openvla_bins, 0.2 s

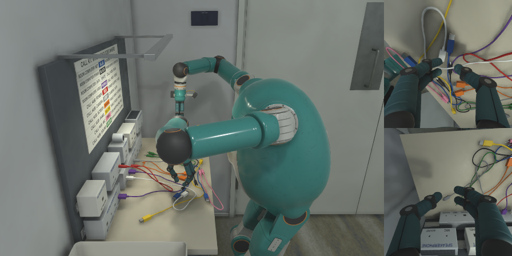R -60 -54 1459, -2 92 38, -1 38 -92, 23, tips 0 -20 146, 12 19 146, -12 19 147. L -42 204 1143, 3 91 41, -89 -17 43, 23, tips 0 21 145, 12 -19 147, -12 -19 147. Base. Camera 682, -1 -93 -38

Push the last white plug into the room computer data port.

128 128 128 128 128 128 45 128 128 128 128 128 128 128 128 128 135 136 121 127 161 142 45 128 128 128 128 128 128 128 128 128 128 128 128
